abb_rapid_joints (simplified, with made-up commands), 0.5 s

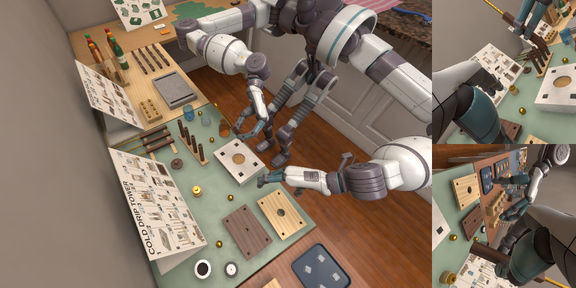R joints 117 18 -85 118 32 -65 3, 679 226 256, 82 -2 -57, 2 100 0, 13, tips 22 41 153, 30 74 155, 6 75 155. L joints 46 80 -12 103 119 -49 -46, 681 453 180, 23 -25 -94, -63 70 -34, 119, tips 22 14 152, 30 -130 154, 6 -130 154. Torso joints 389. Base. Camera 1012 570 861, -31 -48 -82, -81 59 -4
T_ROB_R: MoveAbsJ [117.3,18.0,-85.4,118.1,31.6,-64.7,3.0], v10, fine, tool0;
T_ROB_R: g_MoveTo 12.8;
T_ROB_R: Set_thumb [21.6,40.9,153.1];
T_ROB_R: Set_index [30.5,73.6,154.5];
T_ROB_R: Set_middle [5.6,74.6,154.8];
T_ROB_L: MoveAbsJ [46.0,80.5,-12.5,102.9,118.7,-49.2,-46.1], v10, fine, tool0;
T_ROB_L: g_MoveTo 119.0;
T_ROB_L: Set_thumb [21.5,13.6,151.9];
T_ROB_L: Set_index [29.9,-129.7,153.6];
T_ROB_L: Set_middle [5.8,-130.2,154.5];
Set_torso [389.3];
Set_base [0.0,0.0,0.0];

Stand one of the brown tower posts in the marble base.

T_ROB_R: MoveAbsJ [112.3,10.3,-94.5,116.9,5.5,-69.5,6.7], v200, fine, tool0;
T_ROB_R: g_MoveTo 0.0;
T_ROB_R: Set_thumb [22.7,58.0,148.0];
T_ROB_R: Set_index [29.9,62.1,150.6];
T_ROB_R: Set_middle [5.9,68.1,152.3];
T_ROB_L: MoveAbsJ [46.0,80.4,-12.5,102.9,118.7,-49.2,-46.2], v10, fine, tool0;
T_ROB_L: Set_index [29.9,-129.6,153.6];
T_ROB_L: Set_middle [5.8,-130.1,154.5];
Set_base [0.0,0.1,0.0];
